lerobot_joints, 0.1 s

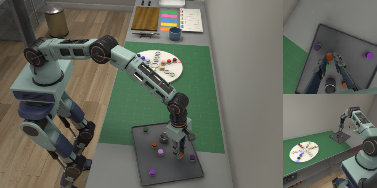R joints 17 67 -9 51 7 54 14, 690 -265 879, 13 -9 -99, -62 -79 -1, 24. Torso joints 402. Base. Camera 585 -940 1867, -7 72 -69, 99 10 0
{"j1.pos": 17.3, "j2.pos": 66.8, "j3.pos": -8.8, "j4.pos": 51.3, "j5.pos": 7.3, "j6.pos": 53.8, "j7.pos": 14.1, "grip.pos": 18, "t1.pos": 401.8, "forward.pos": 0.0, "left.pos": 0.0, "turn_left.pos": 0.0}

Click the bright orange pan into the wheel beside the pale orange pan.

{"j1.pos": 15.0, "j2.pos": 61.6, "j3.pos": -8.7, "j4.pos": 57.0, "j5.pos": 6.9, "j6.pos": 53.3, "j7.pos": 14.3, "grip.pos": 11, "t1.pos": 401.7, "forward.pos": 0.0, "left.pos": -0.1, "turn_left.pos": 0.0}
